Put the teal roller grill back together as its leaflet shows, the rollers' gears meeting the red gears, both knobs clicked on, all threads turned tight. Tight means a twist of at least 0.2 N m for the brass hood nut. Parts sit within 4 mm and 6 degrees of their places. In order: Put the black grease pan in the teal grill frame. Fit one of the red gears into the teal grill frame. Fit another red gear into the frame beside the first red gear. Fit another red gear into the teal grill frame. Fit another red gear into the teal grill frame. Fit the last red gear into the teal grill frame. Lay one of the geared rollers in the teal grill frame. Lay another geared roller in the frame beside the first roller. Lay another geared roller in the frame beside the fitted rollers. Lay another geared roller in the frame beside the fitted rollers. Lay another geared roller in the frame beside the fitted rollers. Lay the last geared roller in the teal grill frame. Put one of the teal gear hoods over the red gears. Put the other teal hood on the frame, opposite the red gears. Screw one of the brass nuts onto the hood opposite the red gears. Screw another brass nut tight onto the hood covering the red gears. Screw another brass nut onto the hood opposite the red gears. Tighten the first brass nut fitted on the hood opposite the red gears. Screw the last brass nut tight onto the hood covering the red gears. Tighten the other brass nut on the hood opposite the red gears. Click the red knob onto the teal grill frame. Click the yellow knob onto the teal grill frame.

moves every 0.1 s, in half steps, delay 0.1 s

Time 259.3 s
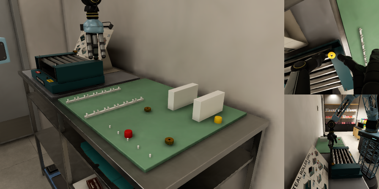C521 R440552542500600500554499416036t500469676i530623659m500529678r470620661e383394493

R500498500502392501500i500502498r500503497
R500498500502392501500i500502498r500503497
R503500500500392500500i500504497r500503497
R500502500500392500500r500506495
R500500500499392502500i500502498
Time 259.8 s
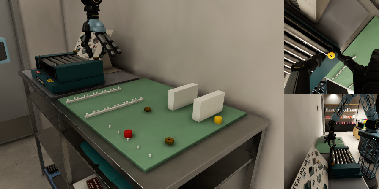C521 R440552542501600500599499487036t500469676i530624658m500529678r470618662e393393486

R500500500499392502500r500508493e548500467
R502500501500392500500r500503497
R502500501502392501500
R500498500500392500500
R500500500500390500500
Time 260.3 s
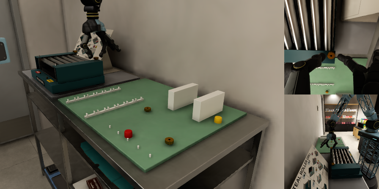C521 R440552543501600500566499575036t500469676i530625657m500529678r470624657e404393478

R498500499499390502500
R500500500499392502500
R500500500500394500500
R500500500500392500500
R498500499499392502500
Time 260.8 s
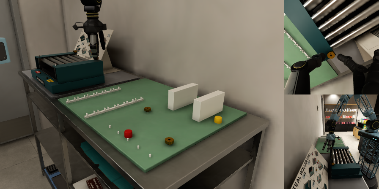C521 R440552543501600500474500596036t500469676i530625657m500529678r470624657e414395471

R500500500499394502500e552516466
R500502500502394501500
R501500498502394501500
R498500499500394500500
R500500500500396500500
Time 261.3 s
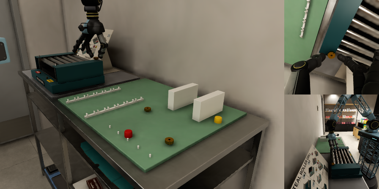C521 R439552543500600501406500533036t500469676i530625657m500529678r470624657e427399462

R498502499499396502500
R501502498499398502500
R501500499500398500500
R500500500500398500500
R498502499500400500500e546534472
